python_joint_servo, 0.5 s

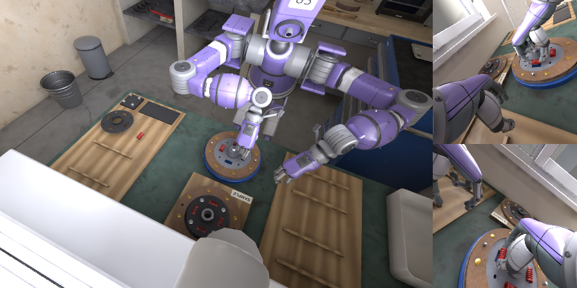R joints 123 21 -87 119 52 -98 96, 483 25 64, 0 0 -100, 100 -2 0, 14, tips 15 26 124, 15 65 125, 7 45 62, -10 43 56. L joints 142 65 -108 113 95 -48 1, 522 188 73, 0 0 -100, -69 72 0, 43, tips 14 -18 124, 23 -75 126, 6 -76 126, -10 -40 66. Torso joints 287. Base. Camera 960 51 730, -57 -17 -80, -39 92 7
right.servo_j([2.146, 0.367, -1.518, 2.085, 0.915, -1.710, 1.676])
right.gripper.move(0.014)
right.move_thumb(0.015, 0.026, 0.124)
right.move_index(0.015, 0.065, 0.125)
right.move_middle(0.007, 0.045, 0.062)
right.move_ring(-0.010, 0.043, 0.056)
left.servo_j([2.477, 1.132, -1.885, 1.977, 1.649, -0.836, 0.023])
left.gripper.move(0.043)
left.move_thumb(0.014, -0.018, 0.124)
left.move_index(0.023, -0.075, 0.126)
left.move_middle(0.006, -0.076, 0.126)
left.move_ring(-0.010, -0.040, 0.066)
torso.move(0.287)
base.move(0.000, 0.000, 0.000)

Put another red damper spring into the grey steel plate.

right.servo_j([2.129, 0.362, -1.532, 2.071, 0.891, -1.701, 1.682])
right.gripper.move(0.000)
right.move_thumb(0.016, 0.033, 0.123)
right.move_index(0.016, 0.057, 0.123)
left.move_index(0.023, -0.076, 0.126)
